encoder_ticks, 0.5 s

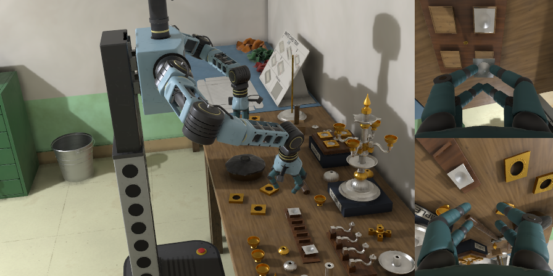R joints 53 83 -78 108 -85 57 51, 401 -335 90, 6 31 -95, -85 52 11, 42, tips 19 -29 131, 19 29 131, -19 29 131, -19 -29 131. L joints 54 55 -82 123 60 -83 140, 352 172 77, 0 0 -100, -32 -95 0, 18, tips 18 17 130, 19 -17 130, -19 -8 128, -19 5 127. Torso joints 724. Base. Camera 8 -1685 967, 9 89 -45, 99 -14 -6
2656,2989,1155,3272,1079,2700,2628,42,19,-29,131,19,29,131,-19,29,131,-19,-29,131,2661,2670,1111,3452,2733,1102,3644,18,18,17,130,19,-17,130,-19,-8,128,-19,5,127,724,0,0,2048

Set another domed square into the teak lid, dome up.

2722,2933,1101,3202,977,2777,2401,42,18,-29,131,19,29,131,-19,29,131,-19,-29,131,2660,2670,1110,3452,2733,1103,3643,3,18,11,128,19,-7,126,-19,-4,126,-19,1,125,725,0,0,2048
